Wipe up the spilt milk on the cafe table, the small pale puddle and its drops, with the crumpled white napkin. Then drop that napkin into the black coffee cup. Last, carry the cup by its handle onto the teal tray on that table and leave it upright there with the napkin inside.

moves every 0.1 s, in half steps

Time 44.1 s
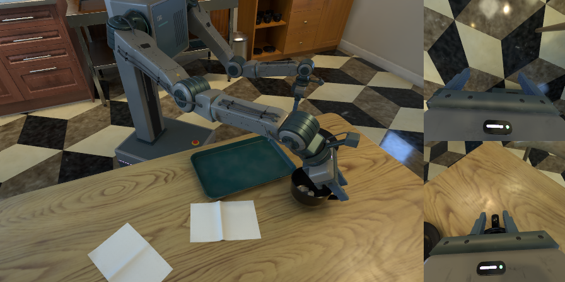C542 R580631347563575480469501405038e481601422 L609692536500600500459500409110e527652573

hold
hold
R496496504500500500462
hold
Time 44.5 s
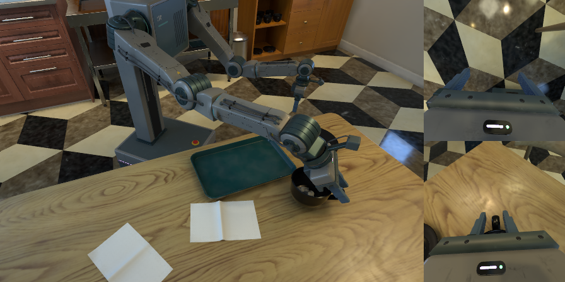C542 R581633347563575480469500405038e481600422 L609692536500600500459500409110e527652573

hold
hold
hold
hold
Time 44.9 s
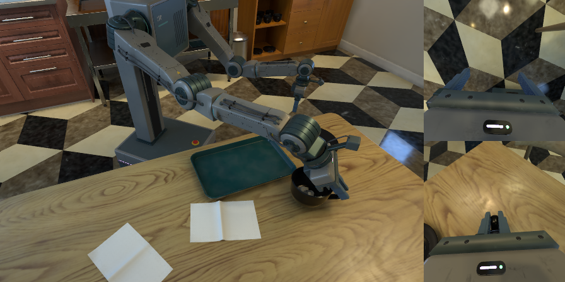C542 R581633347563575480469501405016e481600422 L609692536500600500459500409110e527652573

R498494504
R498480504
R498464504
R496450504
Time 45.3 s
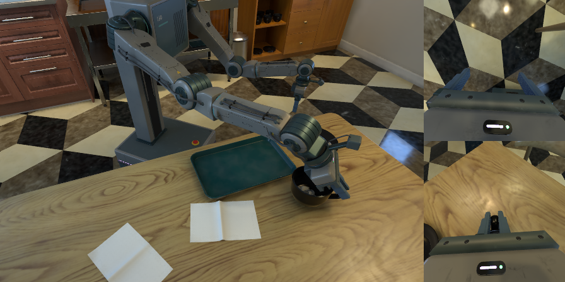C542 R581631347563575480469501405016e481599422 L609692536500600500459500409110e527652573

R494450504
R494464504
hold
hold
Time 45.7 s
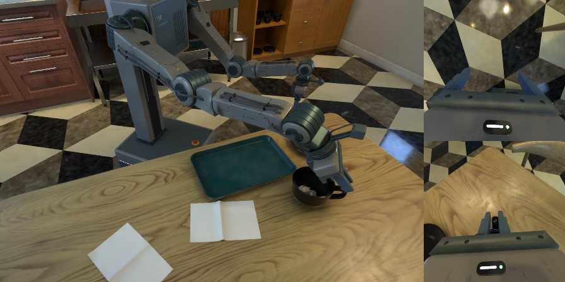C542 R581625347563575480469501405016e482596421 L609692536500600500459500409110e527652573

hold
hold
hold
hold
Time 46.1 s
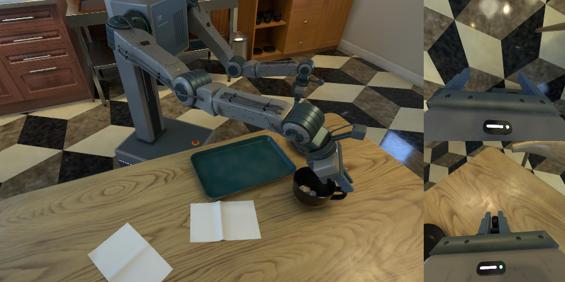C542 R581625347563575480469501405016e482596421 L609692536500600500459500409110e527652573

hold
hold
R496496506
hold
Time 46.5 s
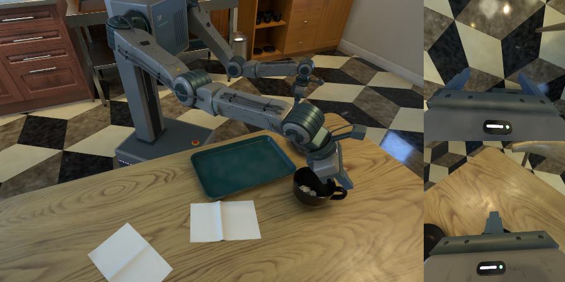C542 R581625347563575480469501405000e482596421 L609692536500600500459500409110e527652573

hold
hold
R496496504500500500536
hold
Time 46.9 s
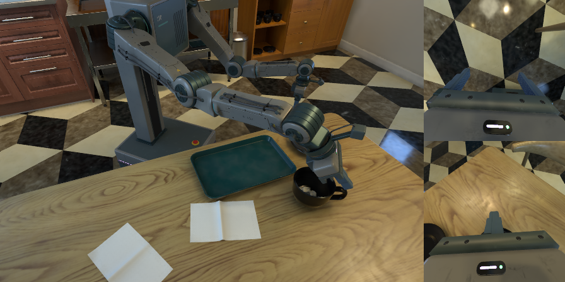C542 R581626348563575480469501405000e482597421 L609692536500600500459500409110e527652573

hold
R498496504
hold
hold
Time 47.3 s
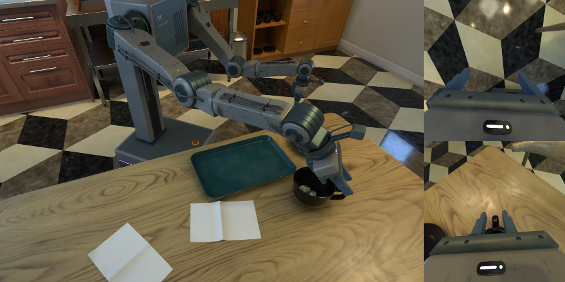C542 R581626347563575480469501405036e482597421 L609692536500600500459500409110e527652573

R498498504
R504512502498500496500
R508526502496500494500
R504534502496500494500
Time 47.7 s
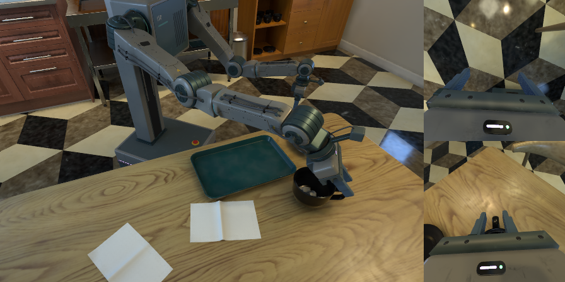C542 R582628347564574480469500405036e482598422 L609692536500600500459500409110e527652573

R498530504
R494518504
hold
hold
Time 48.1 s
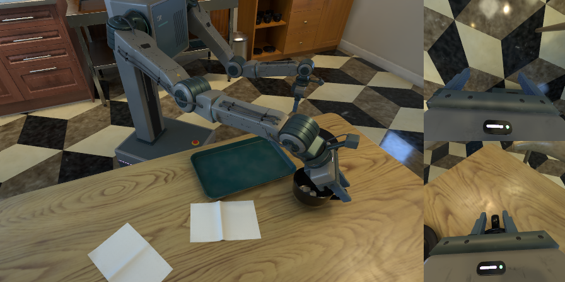C542 R582632347565573479469500405036e481602422 L609692536500600500459500409110e527652573

R498496504500500500464
hold
hold
hold
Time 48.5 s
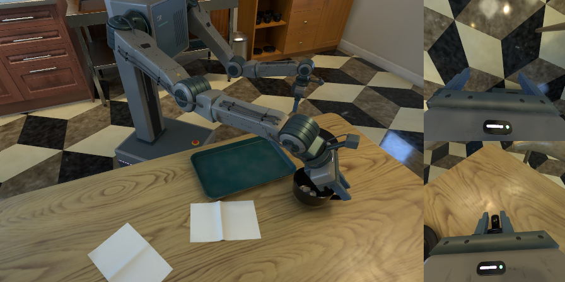C542 R582632347565573479469500405016e481602422 L609692536500600500459500409110e527652573

hold
hold
R492496504
R476496500
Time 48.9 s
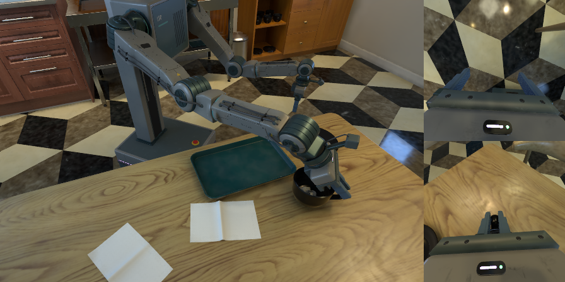C542 R582632347565573479469500405016e481602422 L609692536500600500459500409110e527652573

R456496494
R442494490
R436494490
R436494492
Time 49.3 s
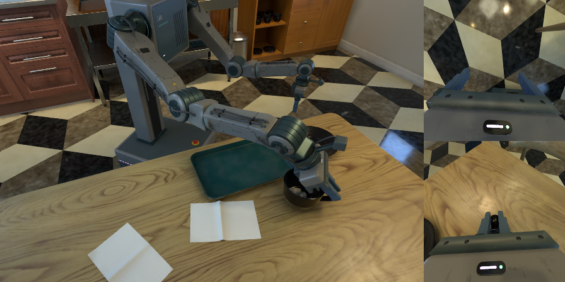C542 R574632346565573479469500405016e475612420 L609692536500600500459500409110e527652573

R438494492
R438494492
R440496490500500500500
R442496492
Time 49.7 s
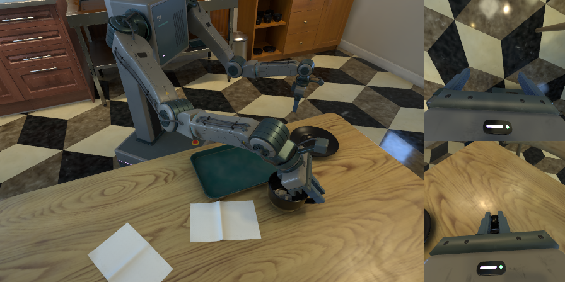C542 R564632344565572478469500405016e466620417 L609692536500600500459500409110e527652573

R450496492
R464496496
hold
R492496502
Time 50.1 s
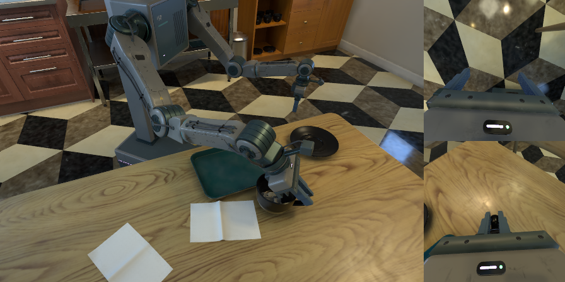C542 R557632343566572478469500405016e460623415 L609692536500600500459500409110e527652573

hold
hold
hold
hold
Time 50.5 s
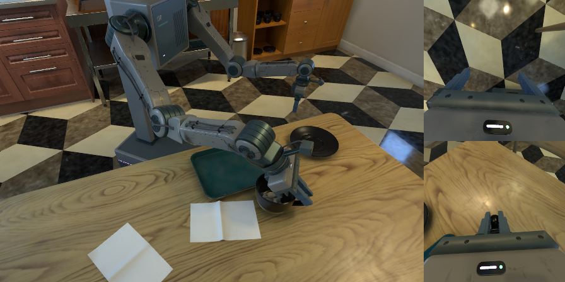C542 R557632343565572479469500405016e460623415 L609692536500600500459500409110e528652573

R498496502
R498496500
hold
hold
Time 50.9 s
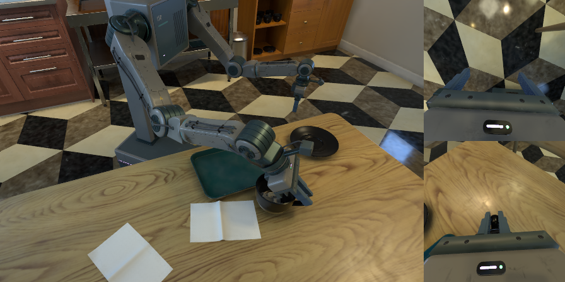C542 R557632343565573479469500405016e460623415 L609692536500600500459500409110e528652573

hold
R500496502500500500514
hold
hold
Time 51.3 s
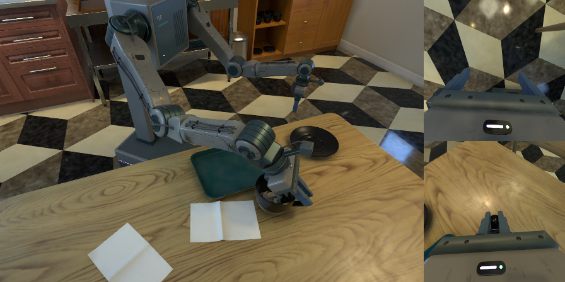C542 R557632342565573479469500405016e460623415 L609692536500600500459500409110e527652573

hold
R498496504500500502500
R498500502504500514500
R498504502508500526500
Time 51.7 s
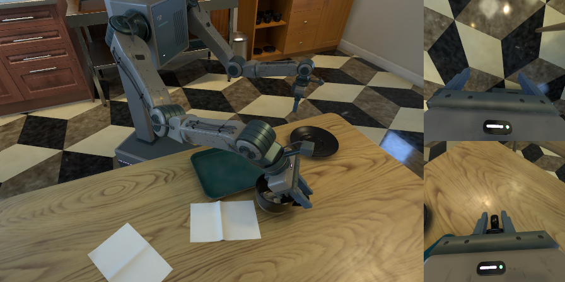C542 R557633342564574479469500405030e461622415 L609692536500600500459500409110e528652573

R500506504512500536500
R498510504512500540500
R496512504512500540500
R492512506510500536500
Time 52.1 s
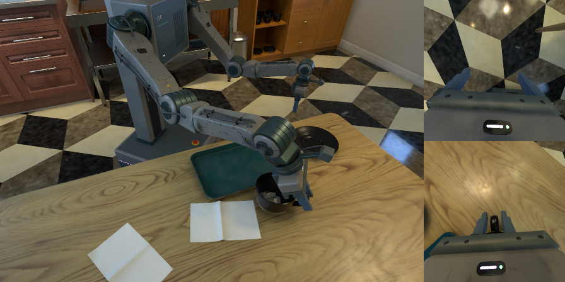C542 R557635342546587485469500405030e472607416 L609692536500600500459500409110e528652573

R494506506506500524500
R494500506
hold
R496498504500500500470
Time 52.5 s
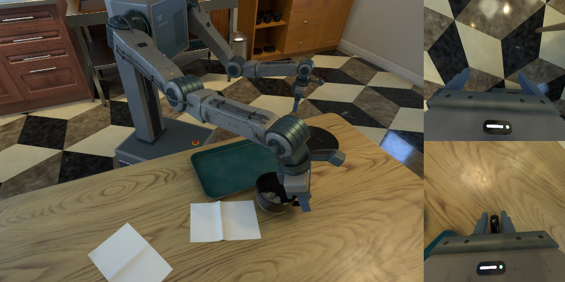C542 R556636342537592488469500405030e476598416 L609692536500600500459500409110e527652573

hold
hold
hold
hold
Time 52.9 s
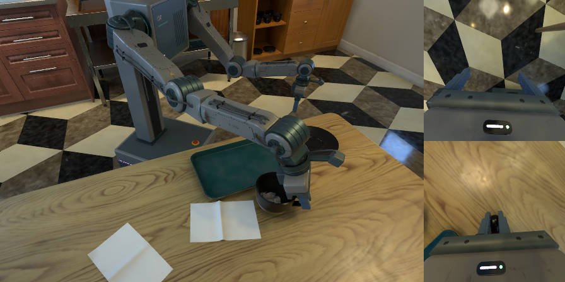C542 R556636343537592488469500405016e476598416 L609692536500600500459500409110e527652573

hold
R498492504
R496478504
R496462506
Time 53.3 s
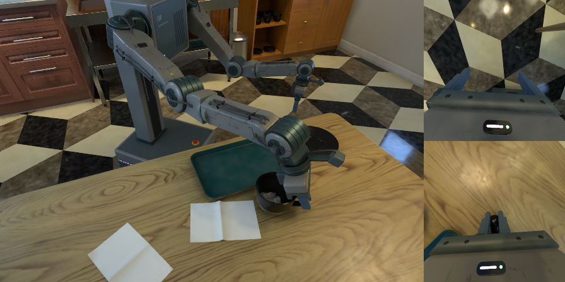C542 R556636342537592488469500405016e476598416 L609692536500600500459500409110e527652573

R494450506
R494450508
R494464506
hold
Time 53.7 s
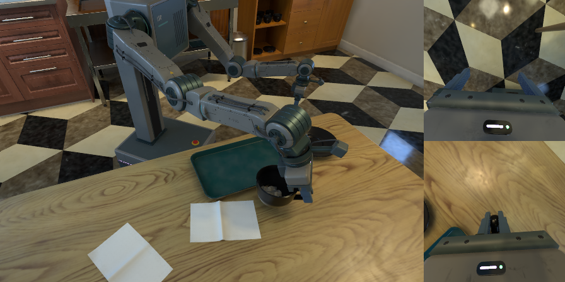C542 R556630343537592488469500405016e476597416 L609692536500600500459500409110e527652573

hold
R496494504500500502500
hold
R498492506
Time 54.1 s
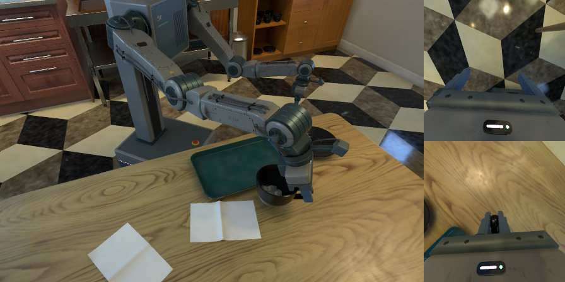C542 R556629343537592488469500405016e476596416 L609692536500600500459500409110e527652573

hold
hold
R488488520
R476478544
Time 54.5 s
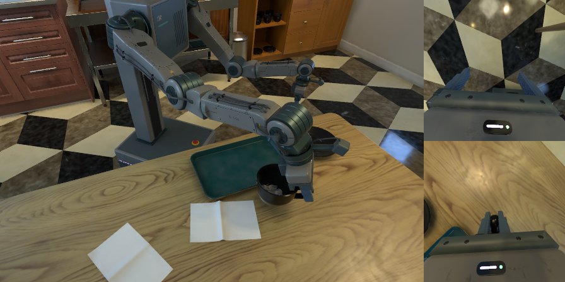C542 R556628343537592488469500405016e476597416 L609692536500600500459500409110e527652573

R462474572
R453480594
R447490606
R445496612
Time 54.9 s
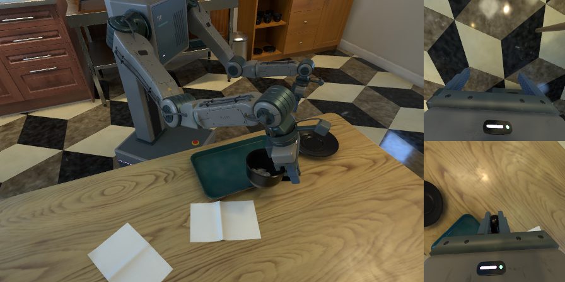C542 R549626357537592487468499405016e469617418 L609692536500600500459500409110e527652573

R449506604
R455518594
R464532572
R476540548
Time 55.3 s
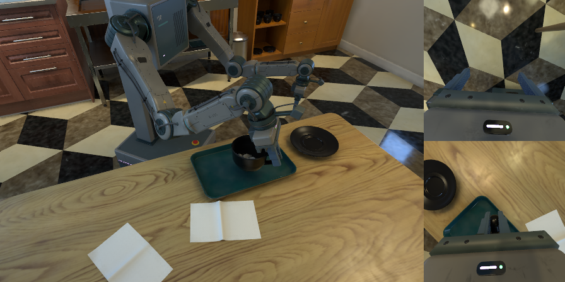C542 R542629372537592487469499405016e461632420 L609692536500600500459500409110e528652573

R486540526
R492532514
R496520506
hold
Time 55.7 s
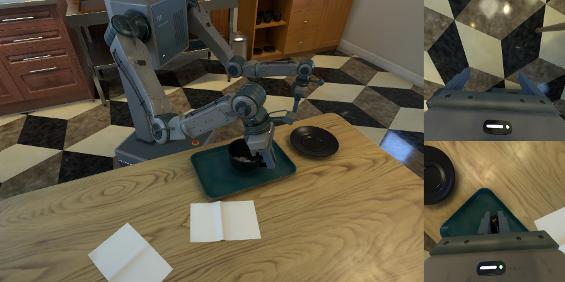C542 R540635375537592488469500405016e457637422 L609692536500600500459500409110e528652573

hold
hold
hold
R498496504500500500526
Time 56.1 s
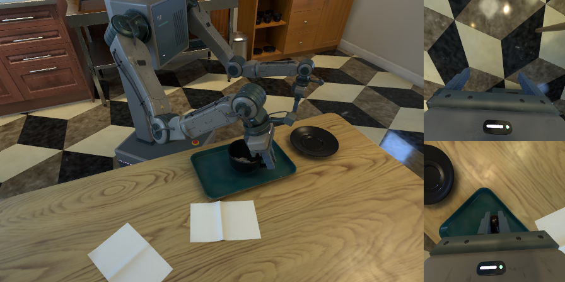C542 R540636375537592488469500405016e457637422 L609692536500600500459500409110e528652573

R498498502
hold
R498498502
hold
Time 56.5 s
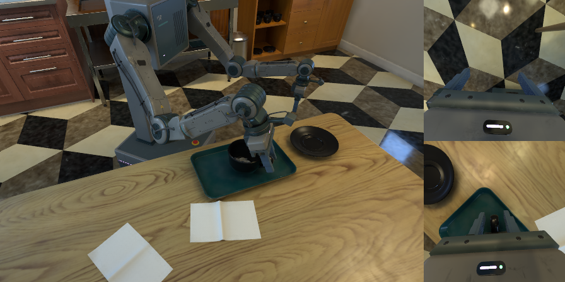C542 R540636375537592488469500405042e457637422 L609692536500600500459500409110e528652573

hold
hold
R494476504498500498500
R486444506
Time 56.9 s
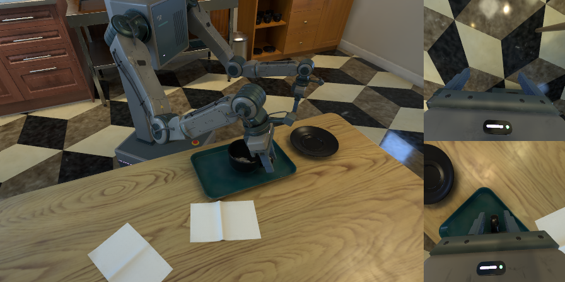C542 R540635376537592488469500405042e457637422 L609692536500600500459500409110e528652573

R492412504496500494500
R508394498496500494500
R530396492494500494500
R542410488496500496500
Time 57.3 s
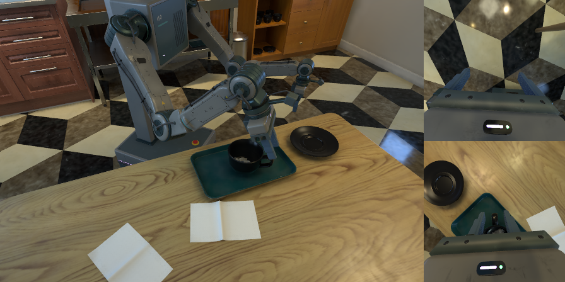C542 R541620375540591486469499405042e461630419 L609692536500600500459500409110e528652573

R538436490
R522464496498500498500
R508484500
hold
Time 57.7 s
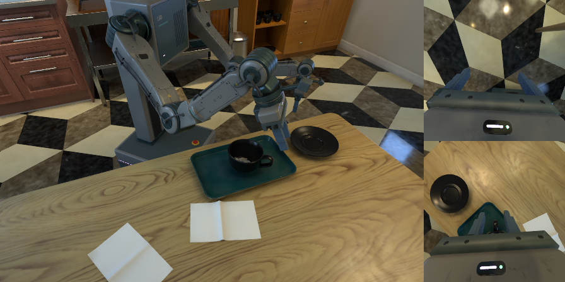C542 R545612374541590485469498405042e468623420 L609692536500600500459500409110e528652573

hold
hold
hold
R498496502
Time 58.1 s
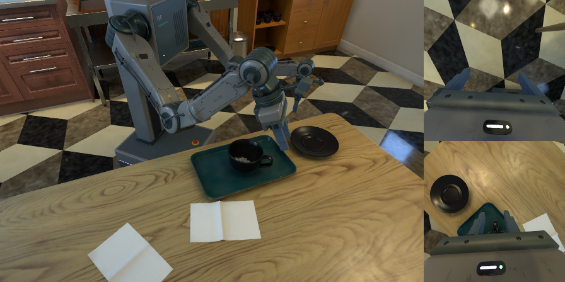C542 R546612374541590484469498405042e468623420 L609692536500600500459500409110e527652573

R498498502
hold
R500498502
hold
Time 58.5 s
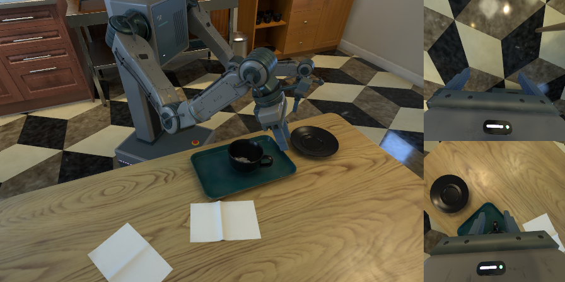C542 R546613374541590484469498405042e468624420 L609692536500600500459500409110e528652573

hold
hold
hold
hold
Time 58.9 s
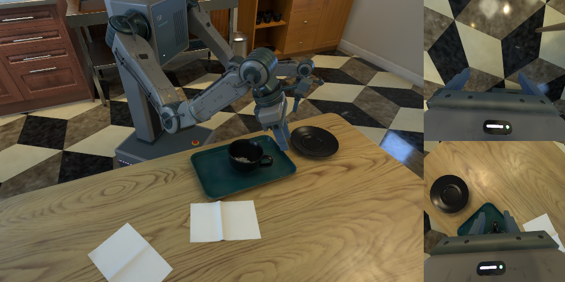C542 R546613373541590484469498405042e468623420 L609692536500600500459500409110e528652573

hold
hold
hold
hold
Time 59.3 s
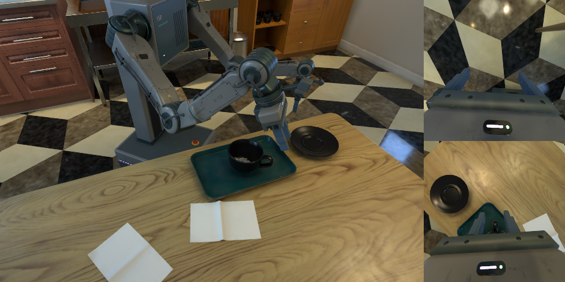C542 R546612373541590484469498405042e468623420 L609692536500600500459500409110e528652573

hold
hold
hold
hold
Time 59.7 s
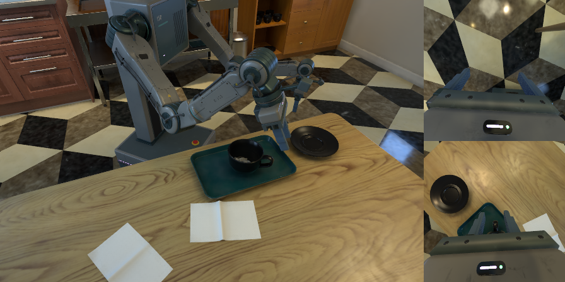C542 R546612374541590484469498405042e468623420 L609692536500600500459500409110e528652573

hold
hold
hold
hold
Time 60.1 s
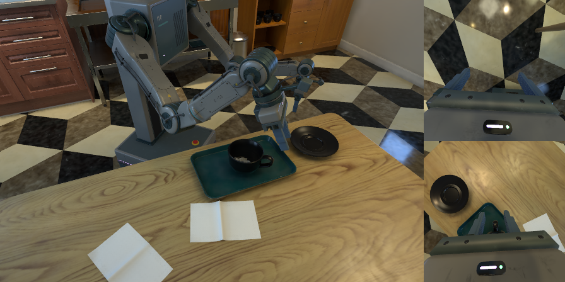C542 R546613374541590484469498405042e468623420 L609692536500600500459500409110e528652573

done
